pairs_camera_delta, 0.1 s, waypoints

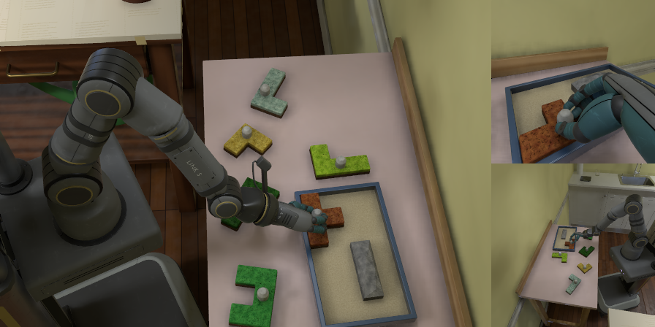R 140 102 1321, 51 -2 86, 74 52 -42, 17, tips 13 24 105, 18 54 106, 3 53 105. Base. Camera 1215, -1 -54 -84

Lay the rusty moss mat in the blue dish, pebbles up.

position x=+0 y=-3 z=-4 grip=+7 thumb thumb_x=+0 thumb_y=-5 thumb_z=+0 index index_x=+0 index_y=+5 index_z=+0 middle middle_x=+0 middle_y=+5 middle_z=+0 | base forward=+0 left=+0 turn_left=+0.0
